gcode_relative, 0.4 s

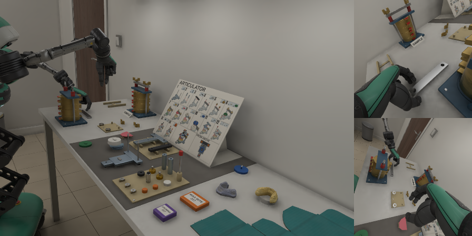R 605 -179 263, 0 1 -100, 20 98 1, 32, tips 15 23 125, 24 70 126, 6 70 125, -10 40 66, -22 39 59. L 466 219 19, 3 -24 -97, -99 -15 0, 42, tips 15 -18 124, 23 -75 125, 6 -75 125, -10 -40 66, -21 -39 60. Base. Camera 650 -1449 513, 22 93 -31, 98 -21 6

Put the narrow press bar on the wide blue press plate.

T2 G91 G1 X0.2 Y0.6 Z-3.1 A0.0 B0.0 C0.0 S35.8
T2 M100 (thumb) -0.2 -5.6 -0.1
T2 M100 (index) 0.0 4.1 0.0
T2 M100 (middle) 0.1 4.2 -0.2
